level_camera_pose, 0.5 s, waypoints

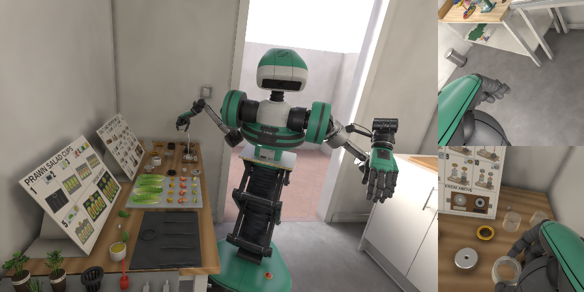R -210 431 1503, -8 93 -36, -98 -1 21, 22, tips 15 21 124, 15 72 125, 6 45 63, -10 42 56, -22 42 51. L 520 333 664, 0 100 0, 38 0 93, 96, tips 15 12 123, 21 -106 124, 4 -106 125, -13 -107 122, -28 -104 102. Base. Camera 1397, 3 33 94, 100 -10 0
R447608626492593464402499521022t500500500i500500500m500500500r500500500l500500500 L630583416500600500538500593096t500500500i500500500m500500500r500500500l500500500 B500500500

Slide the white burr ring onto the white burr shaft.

R460600603505593463401499485007t501511498i501489498m500499500l501500500 B501500500
